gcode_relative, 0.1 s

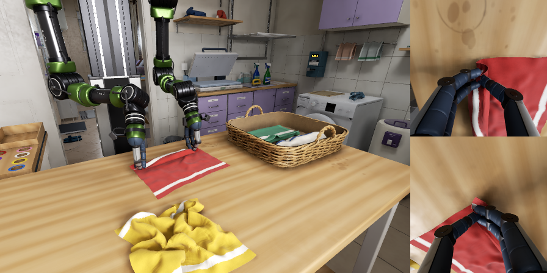R 442 -31 901, -1 0 -100, -94 34 1, 0, tips 0 -5 144, 12 2 145, -12 4 148. L 398 200 902, 0 0 -100, 100 4 0, 0, tips 0 6 145, 12 -4 146, -12 -3 146. Base. Camera 1123 -159 1263, -81 46 -36, 50 87 0

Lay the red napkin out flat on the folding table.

T1 G91 G1 X-3.1 Y-1.0 Z-0.1 A0.1 B-0.7 C0.0 S0.0
T2 G91 G1 X-2.5 Y-0.2 Z-0.1 A0.1 B-0.7 C0.0 S0.0
